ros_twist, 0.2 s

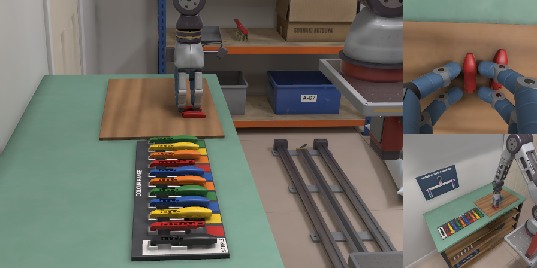R 707 -31 30, 0 0 -100, -6 100 0, 21, tips 19 -18 146, 18 18 147, -18 18 147, -18 -18 147. Base. Camera 798 1325 511, -8 -92 -38, -100 8 2

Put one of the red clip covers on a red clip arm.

twist: {linear: {x: -0.001, y: -0.002, z: -0.026}, angular: {x: 0.00, y: 0.00, z: 0.00}}
gripper: {position: 0.021}
thumb: {thumb_x: 0.000, thumb_y: 0.000, thumb_z: 0.000}
index: {index_x: 0.000, index_y: 0.000, index_z: 0.000}
middle: {middle_x: 0.000, middle_y: 0.000, middle_z: 0.000}
ring: {ring_x: 0.000, ring_y: 0.000, ring_z: 0.000}
cmd_vel: {linear: {x: 0.000, y: 0.000}, angular: {z: 0.00}}
